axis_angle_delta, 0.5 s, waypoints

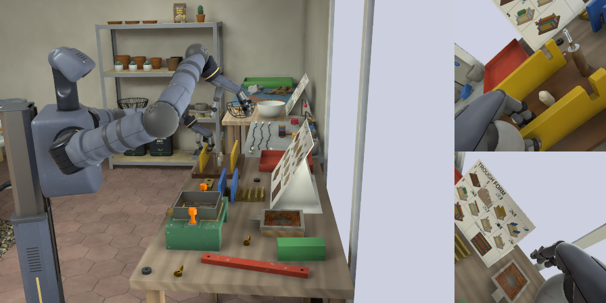R 571 -148 394, 0 0 -100, 100 0 0, 96, tips 15 -12 123, 21 106 124, 4 106 125, -13 107 122, -28 104 102. L 593 478 82, 3 0 -100, -93 37 -3, 7, tips 15 -36 125, 24 -58 125, 6 -58 125, -10 -43 56, -22 -41 51. Base. Camera 237 -1576 704, 21 93 -29, 97 -23 -2

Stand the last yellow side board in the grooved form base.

right position: 0.0 0.0 0.0
left position: 0.0 0.0 0.0; rotation: 0.84 0.51 -0.15 0.1; gripper: 1.9; thumb: 0.0 0.7 0.0; index: 0.0 -0.6 0.0; middle: 0.0 -0.6 0.0; ring: 0.0 0.1 0.2; little: 0.0 0.0 0.1
